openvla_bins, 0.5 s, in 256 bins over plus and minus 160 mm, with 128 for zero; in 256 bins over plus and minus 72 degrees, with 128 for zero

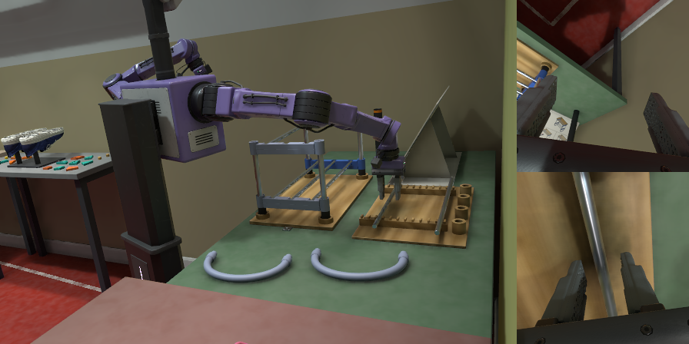R 418 73 1429, 12 96 27, -88 -2 47, 38. L -193 -337 1916, 50 82 29, -13 -25 96, 94. Base. Camera 543, -12 -95 -27

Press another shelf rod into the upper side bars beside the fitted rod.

129 137 131 128 128 128 104 128 128 128 128 128 128 255 128 128 128
